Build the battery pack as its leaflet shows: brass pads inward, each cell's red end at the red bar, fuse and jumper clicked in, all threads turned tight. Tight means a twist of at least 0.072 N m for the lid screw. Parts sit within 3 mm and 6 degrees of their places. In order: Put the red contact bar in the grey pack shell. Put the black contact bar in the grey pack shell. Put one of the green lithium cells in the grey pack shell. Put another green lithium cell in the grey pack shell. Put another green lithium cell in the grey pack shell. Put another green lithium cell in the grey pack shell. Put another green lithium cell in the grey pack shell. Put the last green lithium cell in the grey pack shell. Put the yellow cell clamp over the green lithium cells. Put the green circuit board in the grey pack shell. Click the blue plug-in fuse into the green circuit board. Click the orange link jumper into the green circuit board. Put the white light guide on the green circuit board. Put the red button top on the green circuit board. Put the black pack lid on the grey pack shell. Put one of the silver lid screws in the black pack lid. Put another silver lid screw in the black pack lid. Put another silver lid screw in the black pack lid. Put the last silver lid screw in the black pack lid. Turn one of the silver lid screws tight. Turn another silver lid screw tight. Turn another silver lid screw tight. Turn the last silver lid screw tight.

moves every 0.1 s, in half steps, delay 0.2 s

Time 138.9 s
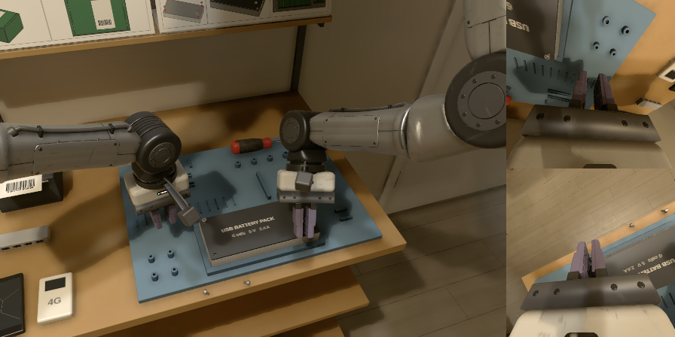C544 R525648364485565426402500520008e566564346 L457648371500600500402500478016e398564330

R516498532457564518500e514526529 L475488487500590500500e448482538
R518500531464554518500e515522526 L474488489500590500500
R512502526473544517500e521518525 L474488489500588500500
R507510515484526513500e519516521 L472488487498588501500
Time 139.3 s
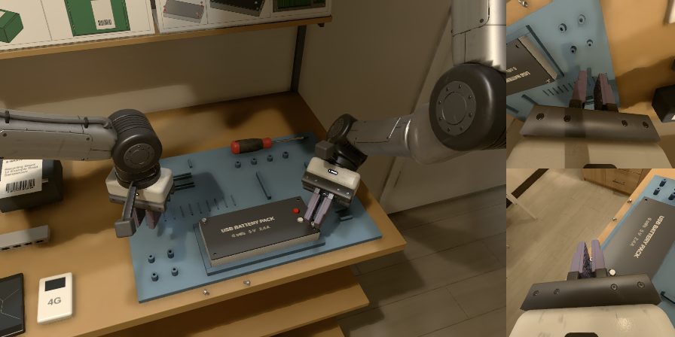C544 R529647371444538426420500561008e567569351 L452645368500600501411500546016e387560339

R504518507494510506500e508512516 L475488487498586501500
R498514501 L477490491500576500500
L480492491500562500500
L488496493499542498500
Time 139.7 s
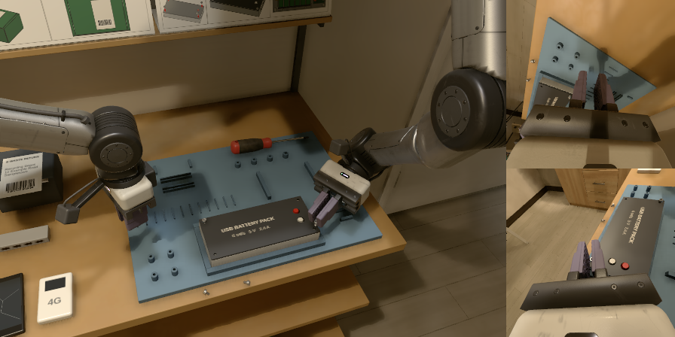C544 R529650373436531430426500567008e569572355 L447643366500600500448500586016e379555346

L492498495500526500500
L496498498500512500500
L500498500500504500500
hold
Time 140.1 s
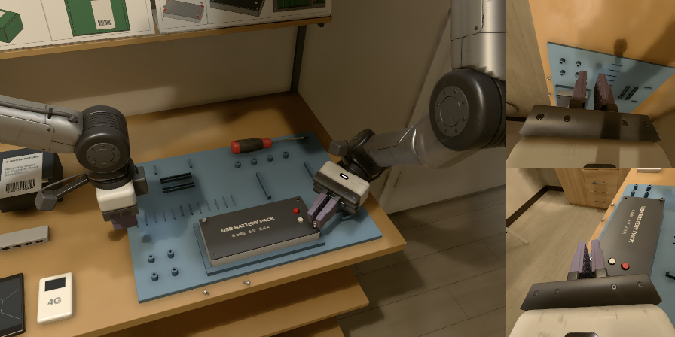C544 R529650372437532430426500567008e569572355 L445642365500600500469500595016e377554347

hold
hold
R501506502500502500500
R501512502
R501512502
